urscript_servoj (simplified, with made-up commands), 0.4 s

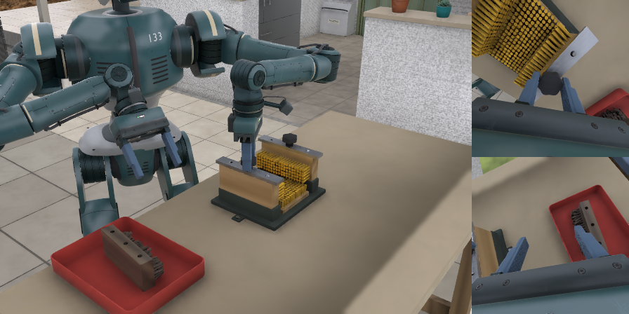R joints 76 27 -76 129 -139 95 75, 434 -17 190, 65 21 -73, 30 -95 0, 80. L joints 80 53 -76 119 -93 98 123, 392 205 141, 0 1 -100, 85 -53 0, 36. Torso joints 364. Base. Camera 1381 -186 674, -84 31 -44, 35 94 -1
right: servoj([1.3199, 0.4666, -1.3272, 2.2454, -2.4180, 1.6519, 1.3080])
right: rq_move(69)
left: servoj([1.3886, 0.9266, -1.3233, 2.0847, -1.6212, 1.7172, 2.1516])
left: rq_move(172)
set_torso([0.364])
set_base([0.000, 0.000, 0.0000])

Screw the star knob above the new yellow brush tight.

right: servoj([1.3065, 0.4697, -1.3420, 2.2457, -2.4393, 1.6415, 1.3113])
left: servoj([1.3673, 0.9234, -1.3234, 2.0793, -1.6362, 1.7120, 1.1816])
left: rq_move(254)
set_torso([0.371])
